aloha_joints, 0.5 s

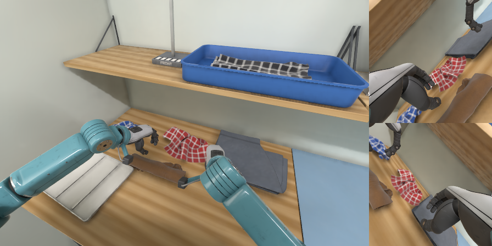R joints 46 -4 -59 98 -8 -86 46, 511 86 911, 27 2 -96, 93 25 27, 29, tips 16 26 123, 21 70 124, 4 71 125. L joints 14 53 -9 120 38 -57 21, 514 326 910, 26 -2 -96, -95 19 -26, 32, tips 15 -23 124, 21 -70 126, 4 -70 125. Torso joints 289. Base. Head 23 37. Camera 155 34 1358, 73 31 -60, 39 -92 0
[0.248, 0.926, -0.152, 2.089, 0.660, -1.001, 0.365, 0.33, 0.015, -0.023, 0.124, 0.021, -0.070, 0.126, 0.004, -0.070, 0.125, 0.803, -0.065, -1.022, 1.713, -0.148, -1.497, 0.803, 0.30, 0.016, 0.026, 0.123, 0.021, 0.070, 0.124, 0.004, 0.071, 0.125, 0.289, 0.000, 0.000, 0.000, 0.400, 0.648]

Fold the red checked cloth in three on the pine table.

[0.610, 0.852, -0.404, 1.622, 1.059, -0.917, -0.173, 0.33, 0.015, -0.024, 0.124, 0.021, -0.070, 0.126, 0.004, -0.070, 0.125, 1.053, -0.034, -1.138, 1.334, 0.226, -1.131, 0.790, 0.33, 0.015, 0.023, 0.124, 0.021, 0.070, 0.125, 0.004, 0.071, 0.126, 0.289, 0.000, 0.000, 0.000, 0.399, 0.648]
